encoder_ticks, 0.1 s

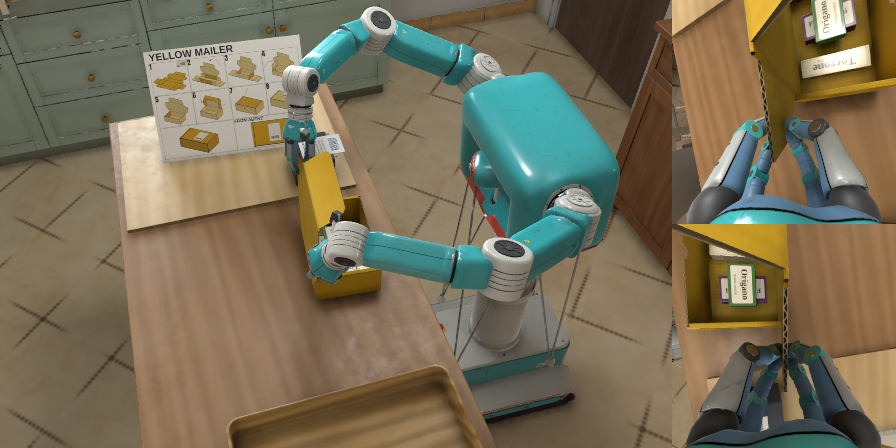R joints 116 46 -95 69 -50 66 -90, 592 -91 162, 16 42 -89, 67 -71 -21, 0, tips 0 -8 122, 6 0 123, 0 6 123, -8 0 122. L joints 107 59 -88 64 -49 72 -127, 620 230 164, 20 -48 -86, -88 -48 6, 5, tips 0 10 124, 10 0 125, 0 -8 125, -12 0 124. Torso joints 326. Base. Camera 792 1161 1329, -15 -66 -73, -97 24 -2
3363,2575,967,2831,1485,2798,1019,0,0,-8,122,6,0,123,0,6,123,-8,0,122,3261,2725,1042,2778,1485,2867,606,5,0,10,124,10,0,125,0,-8,125,-12,0,124,326,0,0,2048

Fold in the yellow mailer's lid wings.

3379,2600,950,2893,1455,2743,1080,0,0,14,106,-32,4,85,0,-33,79,30,4,84,3273,2745,1026,2822,1476,2840,702,0,0,-15,104,-24,0,93,0,27,92,21,0,95,326,0,0,2048
